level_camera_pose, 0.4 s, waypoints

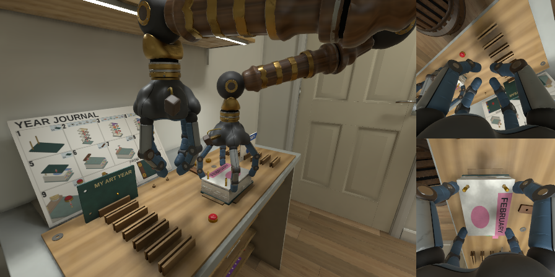R 64 301 575, 0 100 0, -11 0 99, 150, tips 0 -84 179, 84 1 179, 1 86 179, -81 -1 179. L -83 180 386, 0 100 0, -49 0 -87, 34, tips 0 27 179, 26 0 179, 0 -27 179, -26 0 178. Base. Camera 1168, 0 30 95, 100 1 0
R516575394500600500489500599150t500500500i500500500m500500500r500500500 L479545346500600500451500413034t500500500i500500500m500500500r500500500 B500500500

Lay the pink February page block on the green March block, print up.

R516575394500600500489500599136t500502500i496498500m498497500r504502500 Li500500499m500499500
